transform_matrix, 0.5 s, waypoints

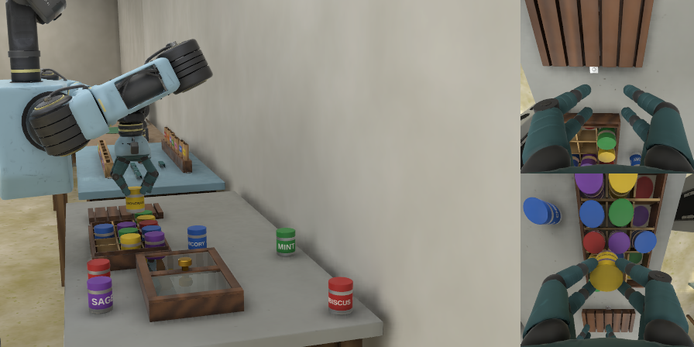R 297 62 149, 0 -1 -100, -98 21 0, 22, tips 19 -19 130, 19 18 130, -19 21 131, -19 -23 131. L 369 267 105, 0 0 -100, 98 -21 0, 43, tips 19 29 131, 19 -30 131, -19 -30 130, -19 29 131. Base. Camera -191 -1530 502, 46 87 -19, 88 -47 -1
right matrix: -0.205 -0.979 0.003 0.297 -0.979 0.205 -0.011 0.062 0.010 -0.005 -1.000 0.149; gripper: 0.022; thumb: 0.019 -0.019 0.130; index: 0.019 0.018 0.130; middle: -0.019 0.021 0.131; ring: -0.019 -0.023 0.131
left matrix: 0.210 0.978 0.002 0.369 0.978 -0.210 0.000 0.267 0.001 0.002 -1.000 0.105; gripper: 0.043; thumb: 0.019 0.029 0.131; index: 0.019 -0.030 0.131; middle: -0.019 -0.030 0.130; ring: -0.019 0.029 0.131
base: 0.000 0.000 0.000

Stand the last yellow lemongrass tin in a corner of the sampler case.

right matrix: -0.208 -0.978 0.003 0.236 -0.978 0.208 -0.006 0.155 0.006 -0.004 -1.000 0.131; gripper: 0.007; thumb: 0.018 -0.009 0.127; index: 0.019 0.001 0.123; middle: -0.019 0.004 0.124; ring: -0.019 -0.004 0.124
left matrix: 0.219 0.976 0.005 0.369 0.976 -0.219 -0.003 0.268 -0.002 0.006 -1.000 0.105; thumb: 0.018 0.029 0.131; index: 0.019 -0.031 0.131
